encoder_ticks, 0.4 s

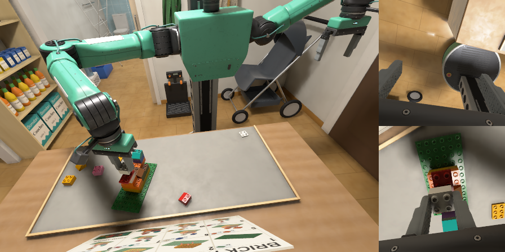R joints 102 63 -106 96 -85 83 52, 591 -420 140, 1 1 -100, -34 -94 -2, 30. L joints -7 116 25 126 -59 88 -138, 397 368 320, 0 0 -100, 0 -100 0, 110. Torso joints 611. Base. Camera 954 -251 567, -76 9 -65, 17 98 -7
3209,2769,839,3142,1082,2993,2636,30,1970,3365,2336,3477,1374,3053,483,110,611,0,0,2048

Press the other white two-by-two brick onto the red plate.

3205,2772,836,3141,1075,2992,2628,18,1970,3365,2336,3477,1373,3053,483,110,611,0,0,2048
